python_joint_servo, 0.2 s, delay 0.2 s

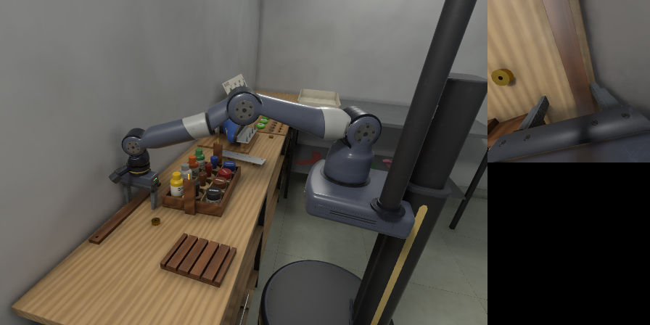R joints -25 85 20 -2 71 -70, 687 290 15, 7 0 -100, 99 11 7, 84. Torso joints 544. Base. Camera 121 884 564, 29 -84 -45, -93 -35 5
arm.servo_j([-0.443, 1.489, 0.355, -0.030, 1.237, -1.229])
arm.gripper.move(0.084)
torso.move(0.544)
base.move(0.000, 0.000, 0.000)

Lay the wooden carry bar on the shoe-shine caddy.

arm.servo_j([-0.439, 1.490, 0.354, -0.017, 1.237, -1.244])
arm.gripper.move(0.033)
